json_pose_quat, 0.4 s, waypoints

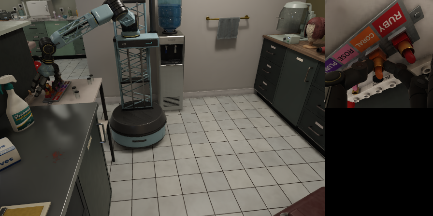R 673 -523 922, -12 -24 -96, 76 -65 6, 14, tips 0 -20 174, 30 107 171, 0 17 176, -30 94 177. Base. Camera 2019 53 1486, -86 9 -50, 12 99 -2
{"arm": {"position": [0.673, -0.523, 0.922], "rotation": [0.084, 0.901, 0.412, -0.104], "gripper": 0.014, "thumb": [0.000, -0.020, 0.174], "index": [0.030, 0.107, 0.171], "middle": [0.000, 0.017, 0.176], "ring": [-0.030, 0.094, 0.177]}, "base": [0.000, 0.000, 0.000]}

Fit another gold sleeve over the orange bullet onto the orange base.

{"arm": {"position": [0.673, -0.523, 0.918], "rotation": [0.077, 0.899, 0.416, -0.108], "gripper": 0.002, "thumb": [0.000, -0.021, 0.174], "index": [0.030, 0.108, 0.171], "middle": [0.000, 0.017, 0.177], "ring": [-0.030, 0.093, 0.177]}}
